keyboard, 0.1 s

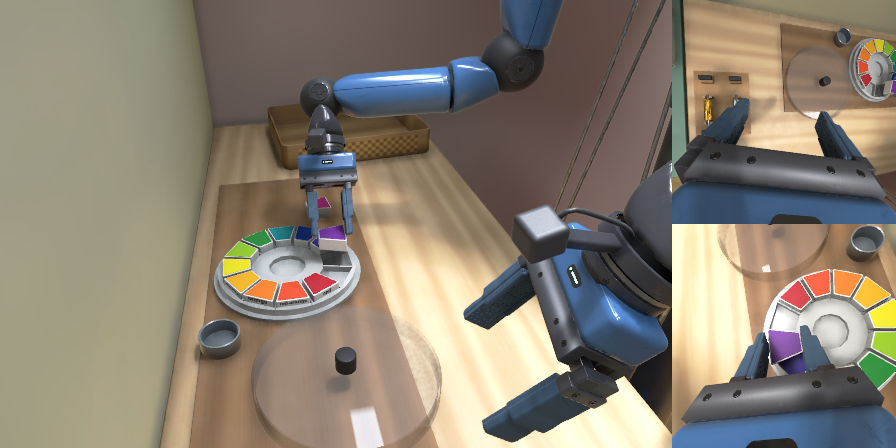R -19 443 710, 6 79 -61, -100 0 -9, 45. L 121 315 290, -52 84 17, 6 -16 99, 94. Base. Camera 528, -1 52 85, 100 3 0

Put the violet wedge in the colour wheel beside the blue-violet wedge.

R> d1 f3 s1 x5
